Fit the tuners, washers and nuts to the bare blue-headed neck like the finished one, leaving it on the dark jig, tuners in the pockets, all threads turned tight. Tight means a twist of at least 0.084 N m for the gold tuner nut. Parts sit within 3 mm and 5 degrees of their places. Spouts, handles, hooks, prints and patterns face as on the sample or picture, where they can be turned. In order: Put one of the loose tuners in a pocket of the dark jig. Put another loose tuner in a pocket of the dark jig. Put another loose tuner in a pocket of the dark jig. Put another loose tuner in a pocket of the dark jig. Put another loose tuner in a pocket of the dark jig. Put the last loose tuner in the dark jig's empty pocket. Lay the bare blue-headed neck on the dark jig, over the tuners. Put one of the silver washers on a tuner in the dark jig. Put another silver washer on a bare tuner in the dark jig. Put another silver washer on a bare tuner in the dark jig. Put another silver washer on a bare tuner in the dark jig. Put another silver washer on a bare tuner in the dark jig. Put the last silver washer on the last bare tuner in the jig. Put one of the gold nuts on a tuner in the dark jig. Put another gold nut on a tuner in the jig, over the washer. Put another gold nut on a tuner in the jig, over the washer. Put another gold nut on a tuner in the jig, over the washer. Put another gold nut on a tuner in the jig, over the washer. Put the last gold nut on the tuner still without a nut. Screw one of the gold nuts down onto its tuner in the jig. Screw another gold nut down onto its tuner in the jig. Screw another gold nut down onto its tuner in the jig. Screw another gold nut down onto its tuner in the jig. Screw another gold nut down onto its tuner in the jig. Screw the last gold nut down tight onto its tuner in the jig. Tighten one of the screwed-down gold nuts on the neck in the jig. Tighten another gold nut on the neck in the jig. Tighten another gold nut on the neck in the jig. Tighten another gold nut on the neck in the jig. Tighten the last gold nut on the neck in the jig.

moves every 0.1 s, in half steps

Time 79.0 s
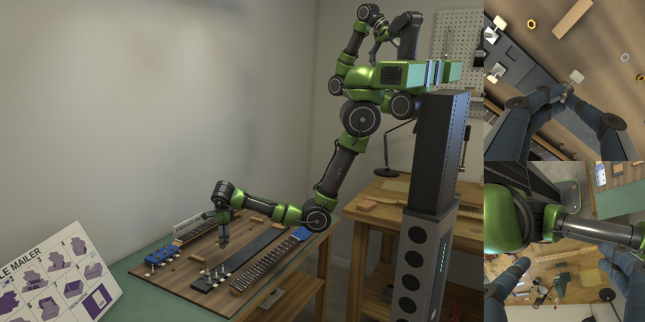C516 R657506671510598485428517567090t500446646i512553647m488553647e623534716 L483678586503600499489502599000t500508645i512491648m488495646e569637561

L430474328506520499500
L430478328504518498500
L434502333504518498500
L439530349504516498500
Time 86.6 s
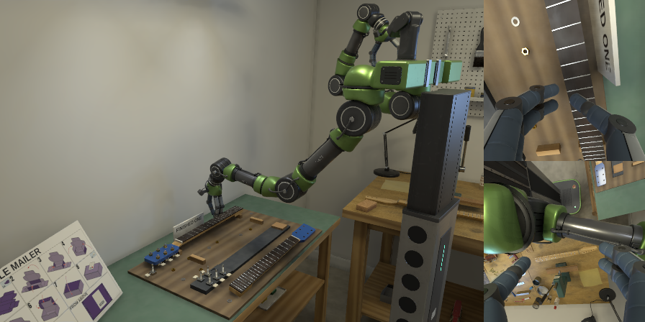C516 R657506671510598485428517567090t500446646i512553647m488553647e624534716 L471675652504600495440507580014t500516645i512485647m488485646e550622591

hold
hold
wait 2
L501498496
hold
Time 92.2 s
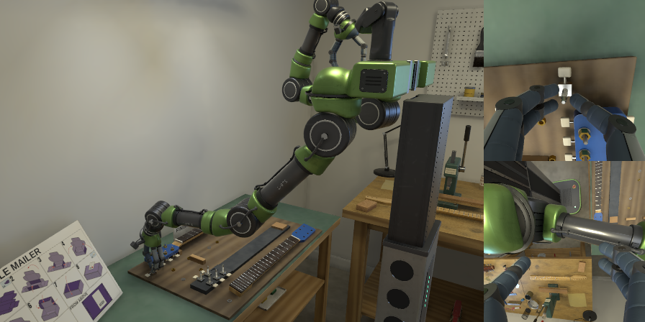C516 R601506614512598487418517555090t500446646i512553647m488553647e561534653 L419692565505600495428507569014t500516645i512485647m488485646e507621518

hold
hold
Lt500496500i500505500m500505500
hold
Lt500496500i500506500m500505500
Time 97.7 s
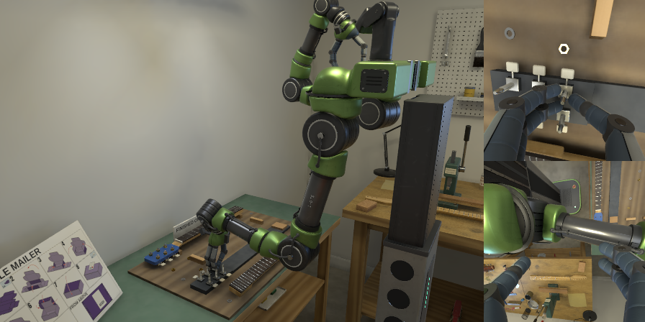C516 R601506614512598487418517555090t500446646i512553647m488553647e561534653 L478690563489599493555512583008t500514645i512487647m488490645e545640503

L501492498
L501480498m500497501
L501468498t500501500m500498501
L501460498
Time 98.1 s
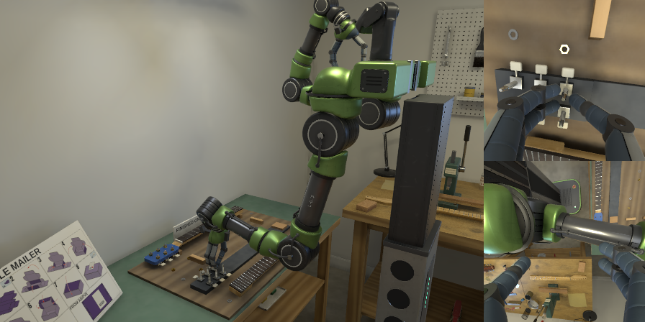C516 R601506614512598487418517555090t500446646i512553647m488553647e561534653 L478687563489599493555512583011t500515645i512486647m488487646e545640503

L501462498
hold
L501486498
hold
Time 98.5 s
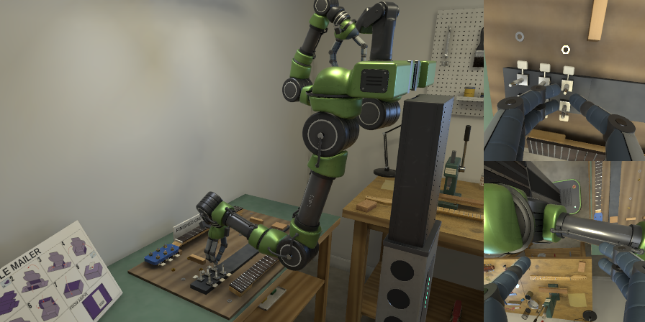C516 R601506614512598487418517555090t500446646i512553647m488553647e561534653 L478683563489599493555512583012t500515645i512486647m488487646e544640504

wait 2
R502498497
R502490497e498494499 L501490498e499492502
R502476497e498480499 L501476498e499476502
R502458497e498462499 L501456498e499458502
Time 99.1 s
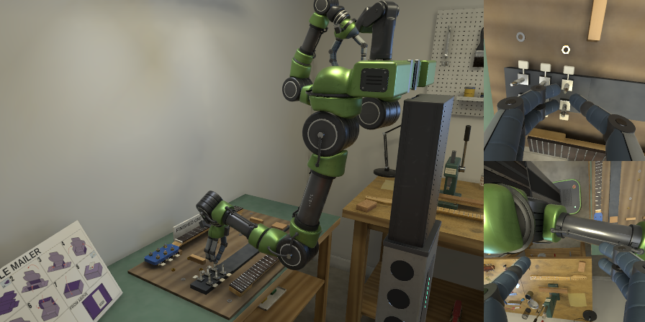C516 R601505614512598487418517555090t500446646i512553647m488553647e561533653 L478681563489599493555512583012t500515645i512486647m488487646e544639504

R502440497e498444499 L501440498e497446500
R502430497e500434497 L502430497e496442502
R502432497e500436497 L502432497e496442502
R502440497e498444499 L501438498e496442502
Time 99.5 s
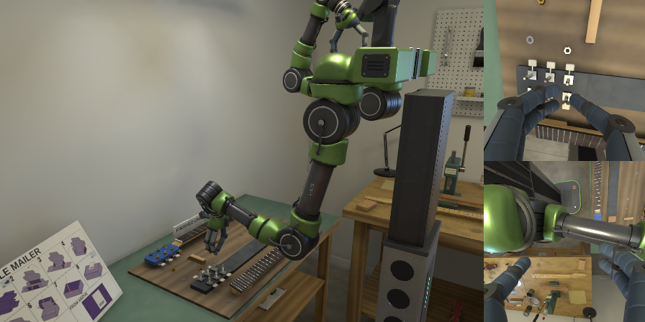C516 R601495614512598487418517555090t500446646i512553647m488553647e561523653 L478672563489599493555512583012t500515645i512486647m488487646e544631504

R502442497e498446499 L501440498e496442502
R501444498e498448499 L501444498e499442502
R501442498e498446499 L501442498e499442502
R502448497e497452500 L501448498e499442502
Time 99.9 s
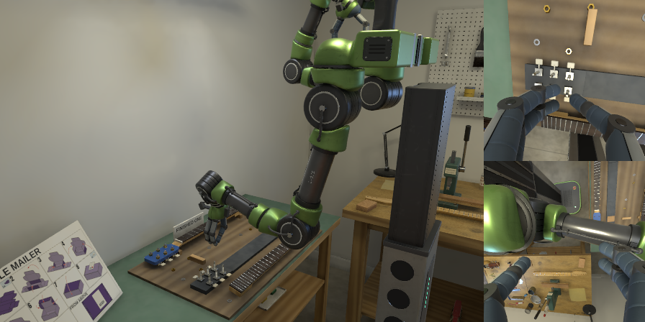C516 R601486615512598487418517555090t500446646i512553647m488553647e561514653 L478663563489599493555512583012t500515645i512486647m488487646e544622504

R502460497e497464500 L501460498e500448500
hold
R502490497
hold
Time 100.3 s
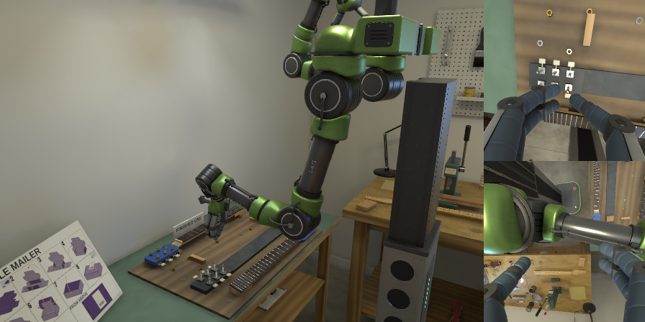C516 R601481614512598487418517555090t500446646i512553647m488553647e561510653 L478658563489599493555512583012t500515645i512486647m488487646e544615504

hold
L524502518499512502500t500503500i500497500m500496500
L550510539496528502500t500511500i500488500m500488500
L582518567495554504500t500519500i500480500m500480500
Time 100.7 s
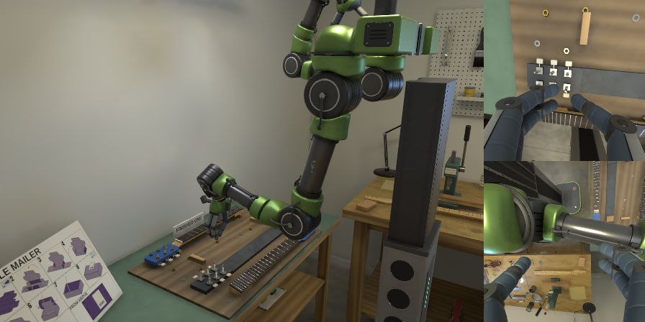C516 R601481614512598487418517555090t500446646i512553647m488553647e561509653 L480658566488599493559513580019t500519645i512483647m488483646e545615504

L603526586492574504500t500523500i500476500m500476500
L614528596492588504500
L615528597492596504500
L614526596494598505500
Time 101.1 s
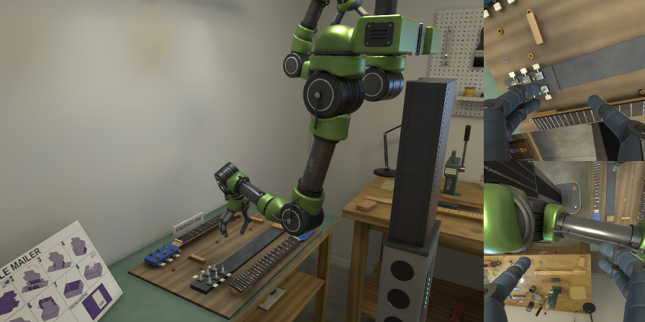C516 R601481614512598487418517555090t500446646i512553647m488553647e561509653 L496663580483598495586518547063t500541645i512460647m488460646e547615509

L615528594495600506500m500499500
L615528594498600506500
L616528595498600506500
L618530596499598504500
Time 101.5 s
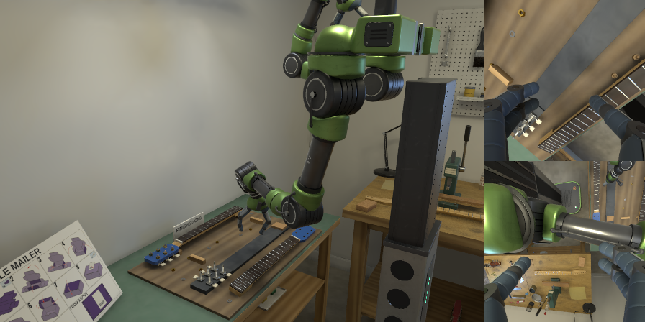C516 R601481615512598487418517555090t500446646i512553647m488553647e561509653 L514667595478597503597522495065t500542645i512459647m488459646e548613517

L616534595499592504500
L598536579499578502500
L573536559499560502500
L542526534498538499500
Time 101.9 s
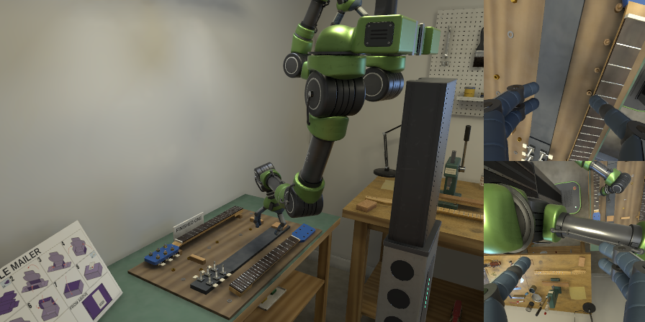C516 R601481615512598487418517555090t500446646i512553647m488553647e561509653 L530673609479597512585524453065t500542645i512459647m488459646e551610528

hold
hold
hold
hold
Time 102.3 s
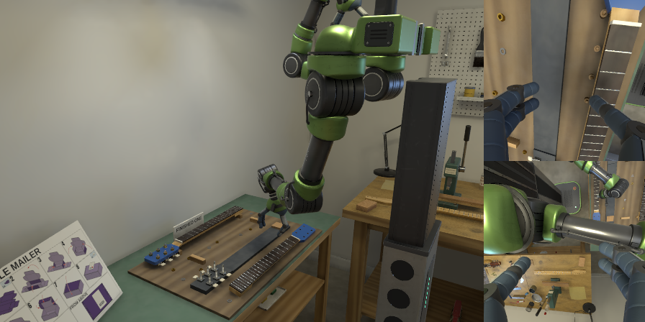C516 R601481615512598487418517555090t500446646i512553647m488553647e561509653 L532675611481597513581523446065t500542645i512459647m488459646e551609530

hold
B499501500
B493507500
B483518500
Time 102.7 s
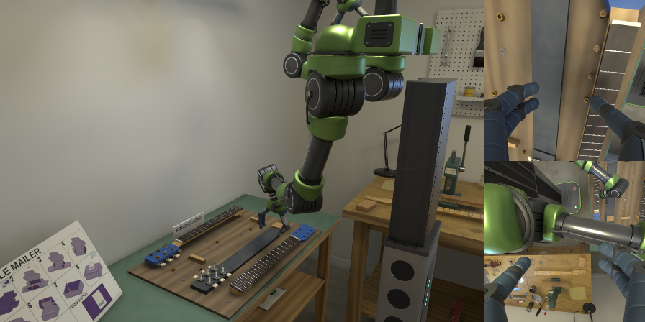C516 R601481615512598486418517555090t500446646i512553647m488553647e561509652 L533675611481597513581523446065t500542645i512459647m488459646e551609529

B473529501
B467534501
B468533501
B476525501
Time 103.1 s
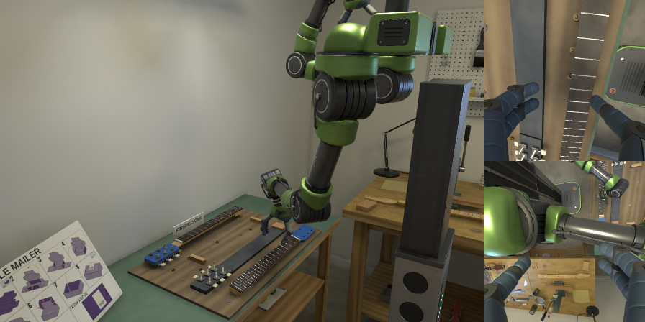C516 R604481594512598487418517555090t500446646i512553647m488553647e563508634 L535675592481597513581523446065t500542645i512459647m488459646e554610510

B489512500
hold
L497508525
hold
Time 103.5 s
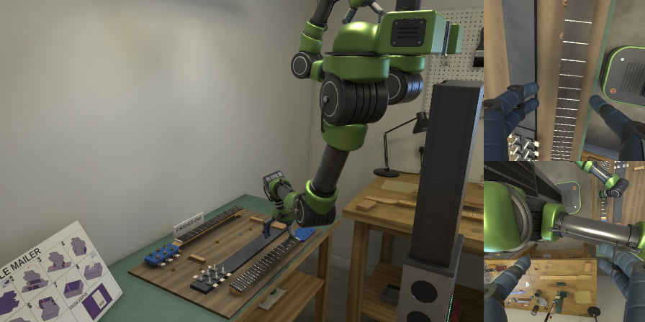C516 R605481592512598487418517555090t500446646i512553647m488553647e565510631 L536675588481597513581523446065t500542645i512459647m488459646e554609508

hold
hold
hold
hold
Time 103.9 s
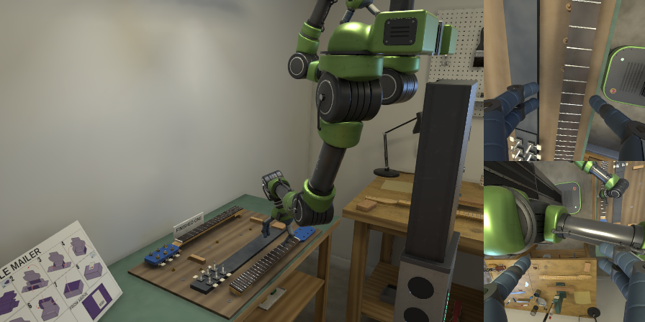C516 R605481592512598487418517555090t500446646i512553647m488553647e564509630 L536675589481597513581523446065t500542645i512459647m488459646e555609507

hold
hold
hold
hold
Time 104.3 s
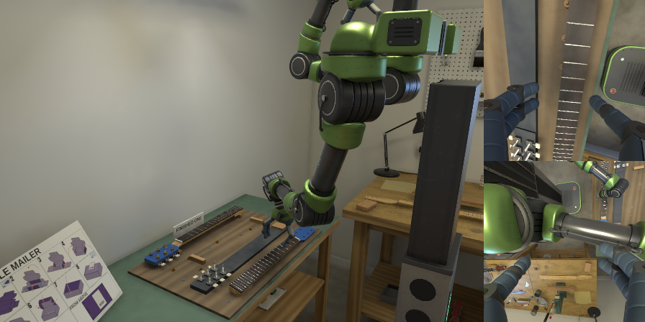C516 R605481593512598487418517555090t500446646i512553647m488553647e564510631 L536675589481597513581523446065t500542645i512459647m488459646e555609508

hold
hold
L503512490
R500498493 L503528492
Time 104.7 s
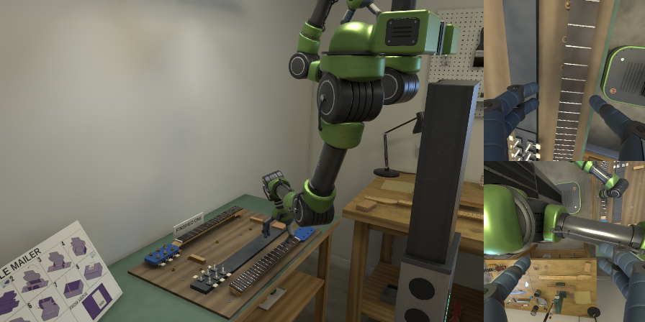C516 R605481592512598487418517555090t500446646i512553647m488553647e564509631 L536675589481597513581523446065t500542645i512459647m488459646e555609507

R500500500 L504542498
L504542501502502501500
L503530500
L502516497
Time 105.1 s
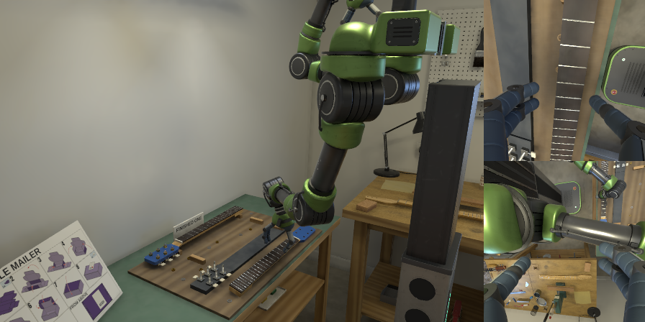C516 R605481593512598487418517555090t500446646i512553647m488553647e565510631 L537682589481597513581523445065t500542645i512459647m488459646e555609508

hold
hold
hold
hold
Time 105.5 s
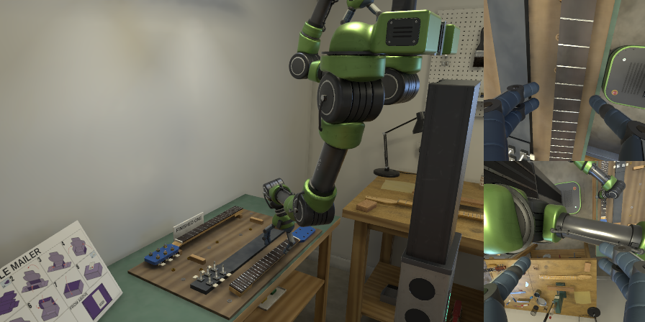C516 R605481592512598487418517555090t500446646i512553647m488553647e564509631 L537683588481597514580524445065t500542645i512459647m488459646e555609508

L502516501498500499500
L501534506
L501548506
L500550503
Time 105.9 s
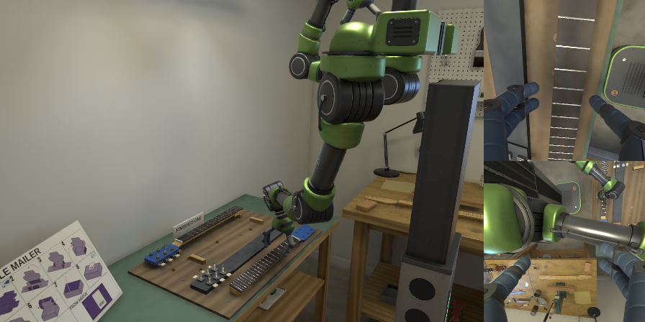C516 R605481593512598487418517555090t500446646i512553647m488553647e565510631 L537687589481597513580523445065t500542645i512459647m488459646e554608510

L501538498
L501520496500500500500
hold
Lt500496500i500504500m500504500
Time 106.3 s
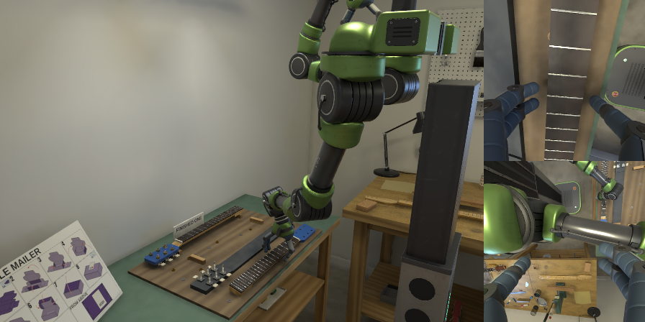C516 R605481592512598487418517555090t500446646i512553647m488553647e564509631 L537691589481597513580523445065t500542645i512459647m488459646e554607512

Lt500495500i500505500m500505500
Lt500495500i500505500m500505500
Lt500495500i500505500m500505500
Lt500495500i500505500m500505500
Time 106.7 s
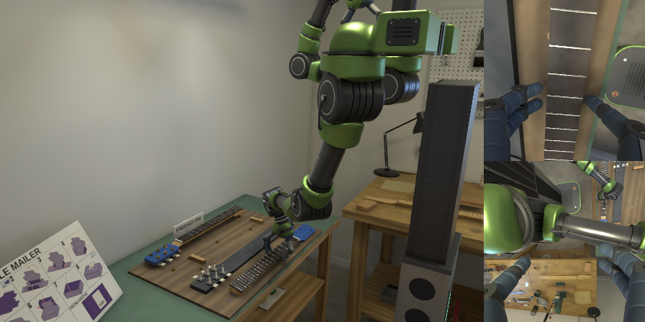C516 R605481592512598487418517555090t500446646i512553647m488553647e564509631 L537692589481597513580523445055t500536645i512464647m488464646e554607512

Lt500495500i500505500m500505500
Lt500495500i500505500m500505500
Lt500495500i500505500m500505500
Lt500495500i500505500m500505500
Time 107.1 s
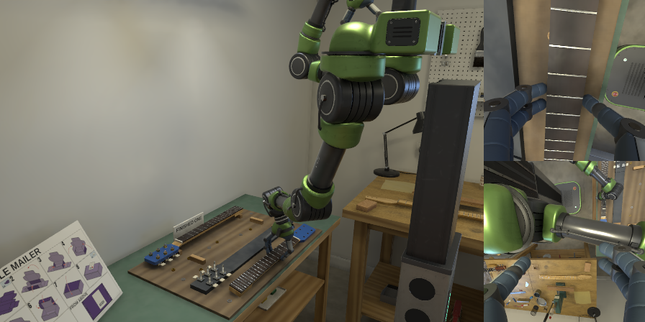C516 R605481592512598487418517555090t500446646i512553647m488553647e564509631 L537692589481597513580523445043t500531645i512470647m488470647e554607512

Lt500501500i500505500m500500501
Lt500495499i500504499m500504499
Lt500486496i500510497m500511497
Lt500477492i500516495m500517495
Lt500476492i500518495m500518495
Li500519495m500519495
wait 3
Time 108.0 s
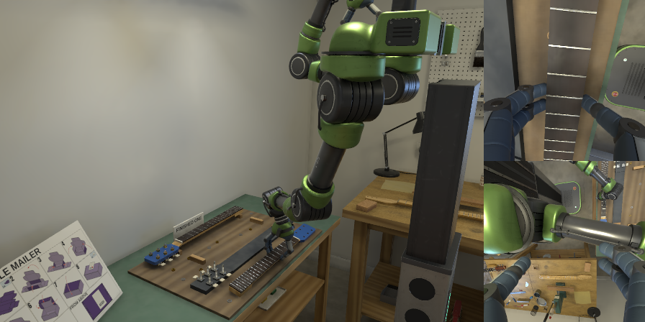C516 R605481592512598487418517555090t500446646i512553647m488553647e564509631 L537692589481597513580523445039t500528645i512472647m488472646e554607512

hold
hold
L500496497
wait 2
L500488497
L500478497
L500464497498500499500
L500454497496500495500
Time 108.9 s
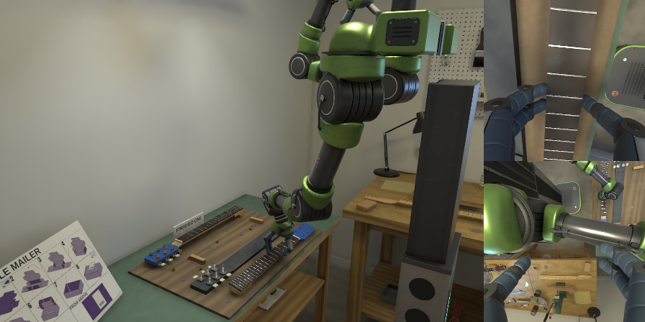C516 R605481593512598487418517555090t500446646i512553647m488553647e564509631 L537690589481597512581522445039t500528645i512472647m488472647e554607511

L501446498489500485500
L500444500483500475500
L499446502480500470500
L497454500483500473500
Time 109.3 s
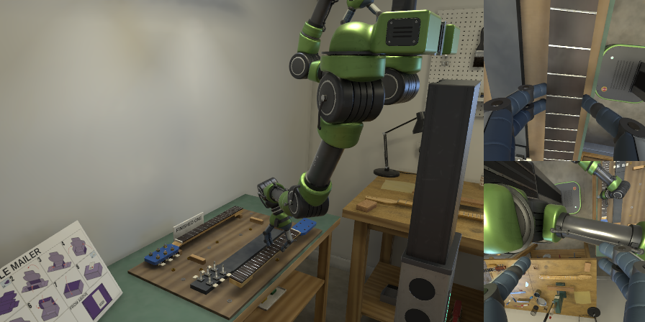C516 R605481592512598487418517555090t500446646i512553647m488553647e564509631 L537682589491599505582510444039t500528645i512472647m488472647e551605515

L498466499487500481500
hold
hold
L501494496
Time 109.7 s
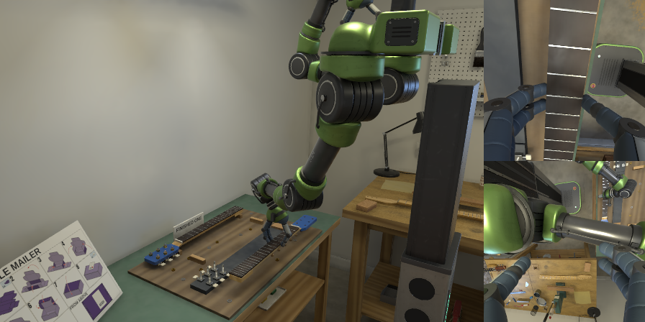C516 R605481593512598487418517555090t500446646i512553647m488553647e564509631 L537678589500600499583500444039t500528645i512472647m488472647e549602519

hold
hold
hold
hold
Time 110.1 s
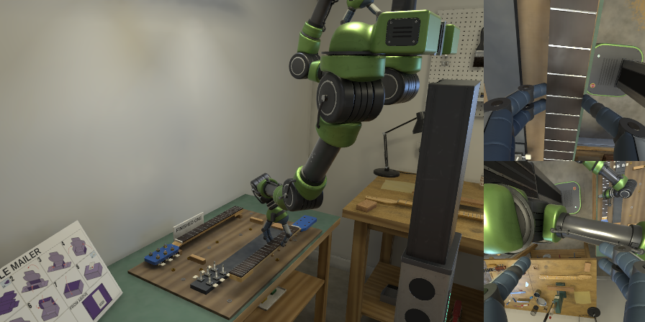C516 R605481592512598487418517555090t500446646i512553647m488553647e565509631 L537678589500600499583500444039t500528645i512472647m488472647e548602519

hold
hold
L501496496
hold
hold
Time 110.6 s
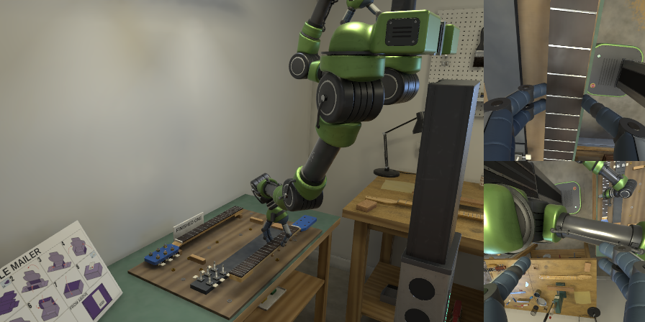C516 R605481592512598487418517555090t500446646i512553647m488553647e564509631 L536678589500600499583500444039t500528645i512472647m488472647e548602519

hold
L502492497507500510500
L502488497515500521500
L504482495524500532500
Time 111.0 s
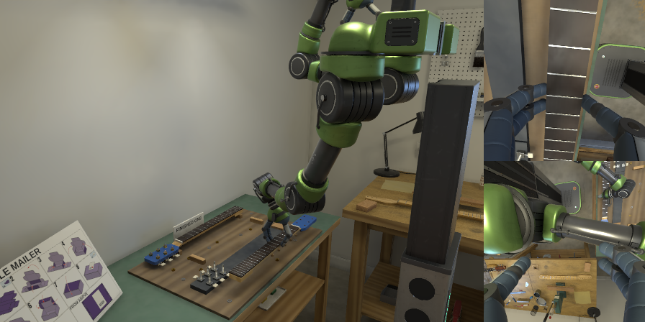C516 R605481593512598487418517555090t500446646i512553647m488553647e565509631 L536678589494600503582507444039t500528645i512472647m488472647e550603517

L501478496528502540500
L496476499529514538500
L488476506525526531500
L483480510519540521500
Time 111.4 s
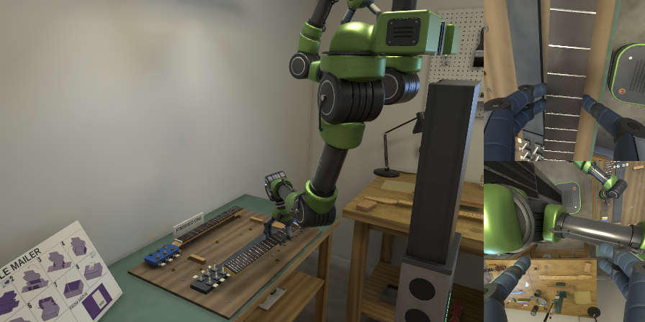C516 R605481592512598487418517555090t500446646i512553647m488553647e564509631 L535675590476595519574531440039t500528645i512472647m488472647e556609507

L479486512512550514500
L480490510507556508500
L481492509505558504500
L482492507503560502500
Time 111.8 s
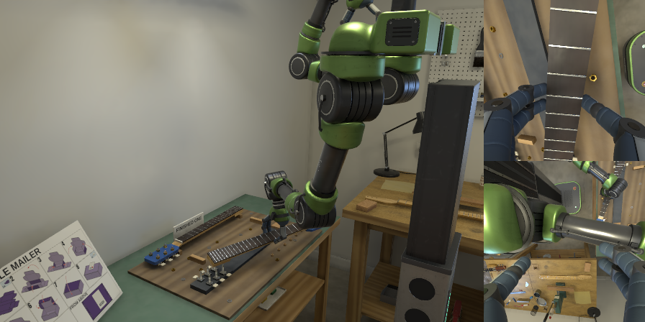C516 R605481593512598487418517555090t500446646i512553647m488553647e564510631 L532674593480593530552536423039t500528645i512472647m488472647e556610505

L482492507502560501500
L482492507502560501500
L484494508500558500500
L485496507500558500500
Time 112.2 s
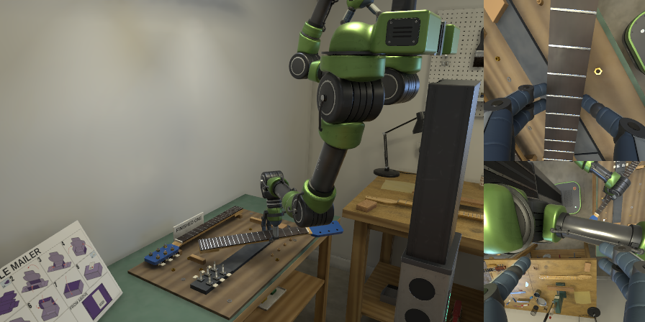C516 R605481592512598487418517555090t500446646i512553647m488553647e564509631 L529673595490593536525537410039t500528645i512472647m488472647e554609507

L485496507497558500500
L484494505497558500500
L484494508496560499500
L485494507494560501500
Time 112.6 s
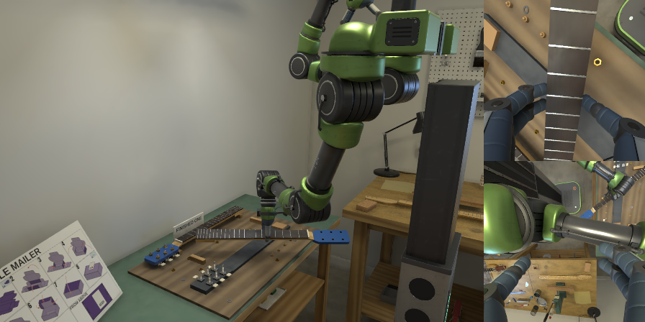C516 R605481593512598487418517555090t500446646i512553647m488553647e565509631 L527673596502594535495535407039t500528645i512472647m488472647e552608510

L487496508492560501500
L487494508488558503500
L487496508484556505500
L487494511481556509500
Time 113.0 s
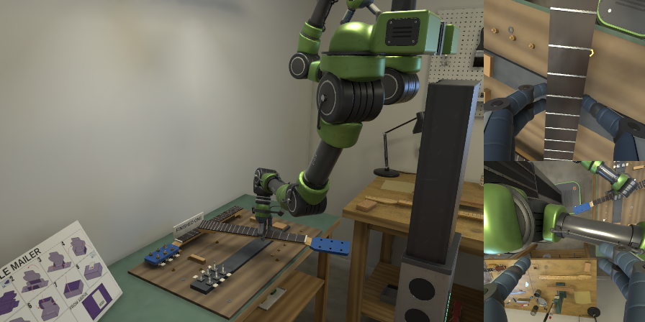C516 R605481592512598487418517555090t500446646i512553647m488553647e565509631 L525674598511596527465529411039t500528645i512472647m488472647e551604515

L489496509480556510500
L489494509482558511500
L489494509481558513500
L487494508482558514500
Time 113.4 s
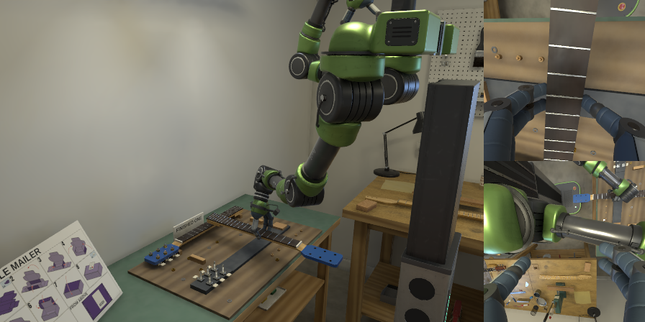C516 R605481593512598487418517555090t500446646i512553647m488553647e564509631 L523674600511599512438517424039t500528645i512472647m488472647e550600523

L489496509484558515500
L490496507488560516500
L489496509490560517500t500478494i500519494m500520494
L490496507492560514500
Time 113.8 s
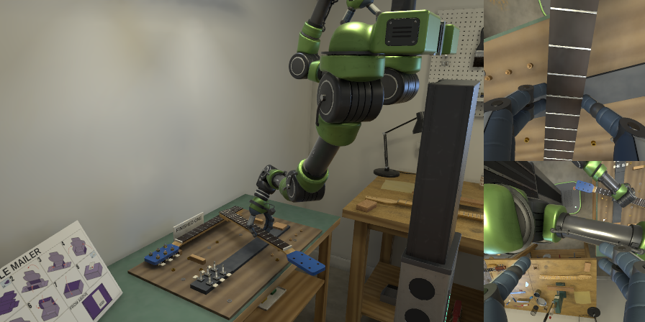C516 R605481593512598487418517555090t500446646i512553647m488553647e564509631 L521674601505600502415506447039t500528645i512472647m488472647e552597526

L490496507493560512500
L487496508497562508500
L484496508499564504500
L484496508500564503500
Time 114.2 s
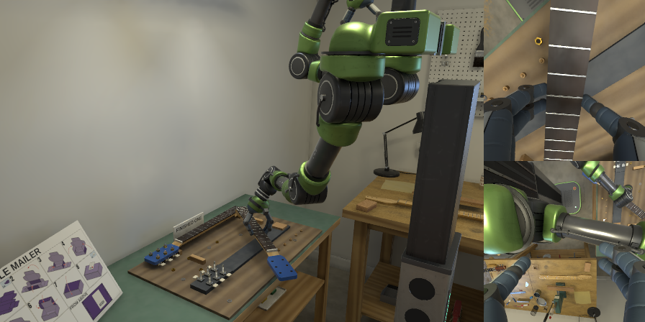C516 R605481593512598487418517555090t500446646i512553647m488553647e564509631 L519674603501600499402501478039t500528645i512472647m488472647e553599525

L484498508502564501500
L484498508503562500500
L484498508503562500500
L483498510503562500500
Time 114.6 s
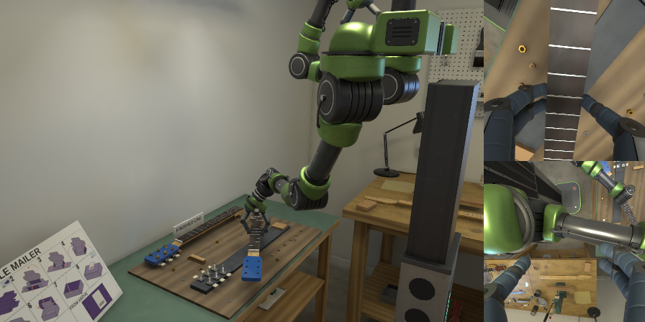C516 R605481592512598487418517555090t500446646i512553647m488553647e564509631 L516674605501600499401501512039t500528645i512472647m488472647e553602520

L483498510502564501500
L482500511502562501500
L482502511502558501500
L483506510503548500500
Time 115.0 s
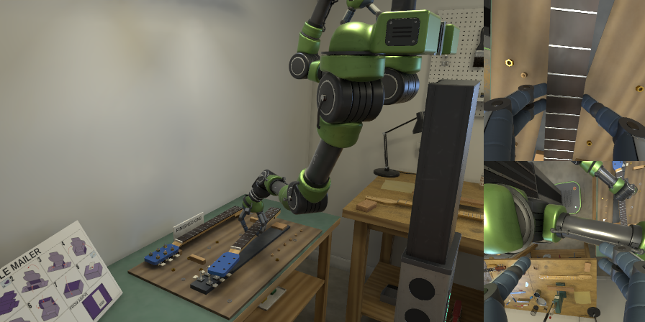C516 R605481592512598487418517555090t500446646i512553647m488553647e564509631 L513675607501600499410501544039t500528645i512472647m488472647e552604517

L487512508503536500500
L490510503503522500500
hold
hold
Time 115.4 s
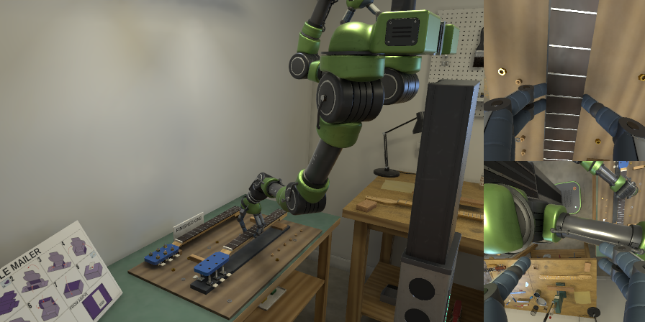C516 R605481593512598487418517555090t500446646i512553647m488553647e565509631 L511677608501600500417501555039t500528645i512472647m488472647e550604517

hold
hold
hold
hold
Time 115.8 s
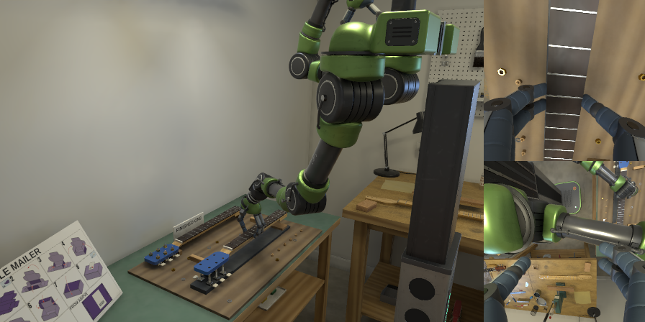C516 R605481592512598487418517555090t500446646i512553647m488553647e565509631 L511677608501600500417501555039t500528645i512472647m488472647e550604517

L502494497
L502494497500502500500
hold
L502494497
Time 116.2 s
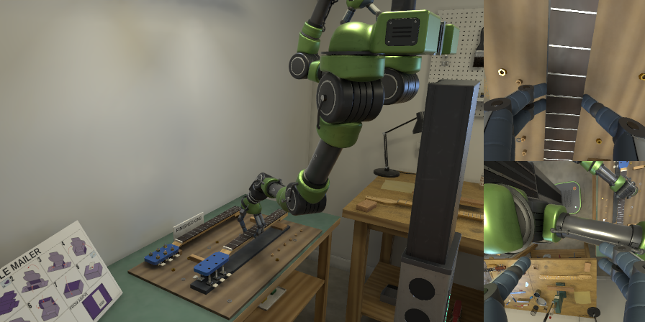C516 R605481593512598487418517555090t500446646i512553647m488553647e564509631 L512677608501600500417501556039t500528645i512472647m488472647e551604517

hold
hold
L501496496
L502500494
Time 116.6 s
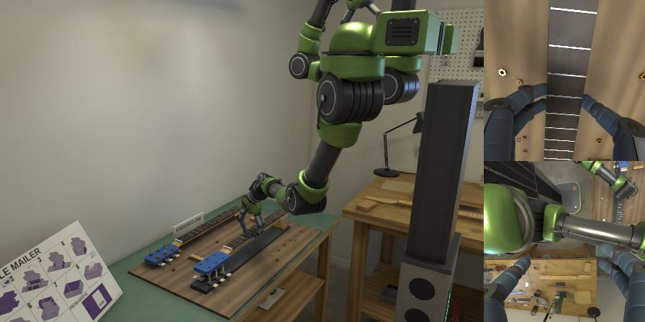C516 R605481593512598487418517555090t500446646i512553647m488553647e565509631 L512677608501600500417501556039t500528645i512472647m488472647e551604517

L502502494503498500500
L502506494
L501508496
L500508497
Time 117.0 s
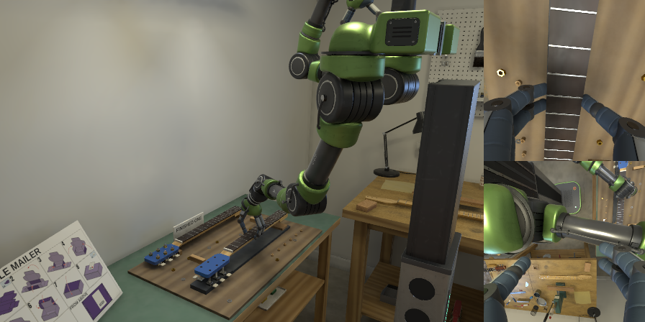C516 R605481592512598487418517555090t500446646i512553647m488553647e564509631 L512679608501600501417501555039t500528645i512472647m488472647e551604516

L500508497
L500508497
L502510497
L502510497
